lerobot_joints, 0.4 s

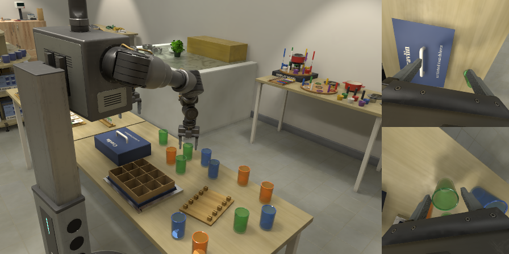R joints 72 -5 -123 45 -55 8 -71, 574 -71 876, 0 1 -100, 63 -78 -1, 73. L joints 90 37 -123 108 -59 -9 -122, 460 282 995, 0 0 -100, 98 -18 0, 110. Torso joints 934. Base. Camera -519 -1025 1654, 69 59 -41, 67 -74 4
{"right_j1.pos": 72.4, "right_j2.pos": -5.0, "right_j3.pos": -123.4, "right_j4.pos": 45.1, "right_j5.pos": -54.7, "right_j6.pos": 8.4, "right_j7.pos": -70.7, "right_grip.pos": 66, "left_j1.pos": 90.4, "left_j2.pos": 37.0, "left_j3.pos": -122.8, "left_j4.pos": 108.2, "left_j5.pos": -58.5, "left_j6.pos": -9.4, "left_j7.pos": -121.7, "left_grip.pos": 100, "t1.pos": 933.7, "forward.pos": 0.0, "left.pos": 0.0, "turn_left.pos": 0.0}

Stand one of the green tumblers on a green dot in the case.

{"right_j1.pos": 71.8, "right_j2.pos": -5.4, "right_j3.pos": -123.8, "right_j4.pos": 44.1, "right_j5.pos": -54.4, "right_j6.pos": 8.6, "right_j7.pos": -71.0, "right_grip.pos": 43, "left_j1.pos": 90.4, "left_j2.pos": 37.0, "left_j3.pos": -122.8, "left_j4.pos": 108.2, "left_j5.pos": -58.5, "left_j6.pos": -9.4, "left_j7.pos": -121.8, "left_grip.pos": 100, "t1.pos": 933.7, "forward.pos": -0.1, "left.pos": 0.0, "turn_left.pos": 0.0}
